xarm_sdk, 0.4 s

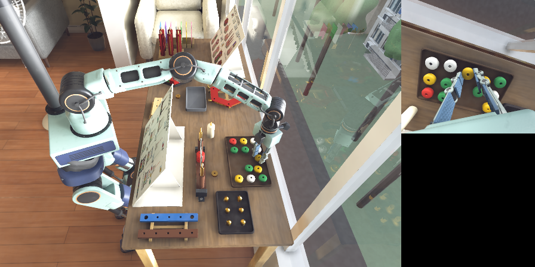R 645 -273 37, -1 1 -100, 20 -98 -1, 32. Base. Camera 140 -758 921, 27 60 -75, 92 -39 2
arm.set_servo_cartesian([644.5, -272.9, 36.5, -179.6, 0.3, 11.4])
arm.set_gripper_position(196)
base.move(0.0, 0.0, 0.0)

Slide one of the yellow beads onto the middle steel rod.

arm.set_servo_cartesian([625.7, -269.8, 109.3, -179.6, 0.1, 20.6])
arm.set_gripper_position(118)
